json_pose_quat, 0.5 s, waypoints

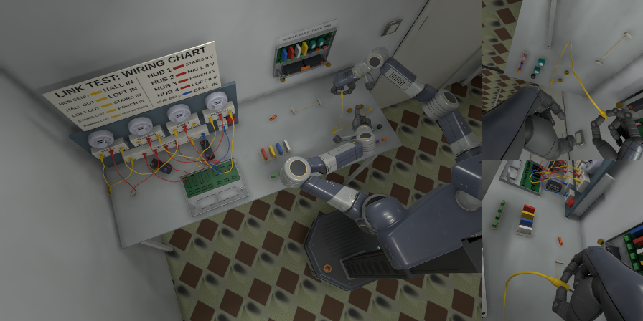R 634 6 292, -11 -13 -98, 42 89 -17, 0, tips 18 35 106, 19 56 108, 7 45 63, -10 43 56, -22 41 51. L 514 6 338, 91 -42 0, 11 24 97, 16, tips 15 -25 124, 15 -69 125, 6 -44 74, -10 -40 66, -22 -39 59. Base. Camera 57 663 1474, 34 -10 -93, -34 -94 -3
{"right": {"position": [0.634, 0.006, 0.292], "rotation": [0.041, -0.219, -0.972, 0.077], "gripper": 0.000, "thumb": [0.018, 0.035, 0.106], "index": [0.019, 0.056, 0.108], "middle": [0.007, 0.045, 0.063], "ring": [-0.010, 0.043, 0.056], "little": [-0.022, 0.041, 0.051]}, "left": {"position": [0.514, 0.006, 0.338], "rotation": [0.640, 0.541, 0.457, 0.299], "gripper": 0.016, "thumb": [0.015, -0.025, 0.124], "index": [0.015, -0.069, 0.125], "middle": [0.006, -0.044, 0.074], "ring": [-0.010, -0.040, 0.066], "little": [-0.022, -0.039, 0.059]}, "base": [0.000, 0.000, 0.000]}

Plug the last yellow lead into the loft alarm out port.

{"right": {"position": [0.635, 0.006, 0.293], "rotation": [0.041, -0.224, -0.971, 0.078], "thumb": [0.019, 0.047, 0.099], "index": [0.022, 0.043, 0.100], "little": [-0.021, 0.040, 0.052]}, "left": {"position": [0.574, 0.010, 0.305], "rotation": [0.639, 0.542, 0.457, 0.299], "thumb": [0.015, -0.024, 0.124], "little": [-0.021, -0.039, 0.058]}}
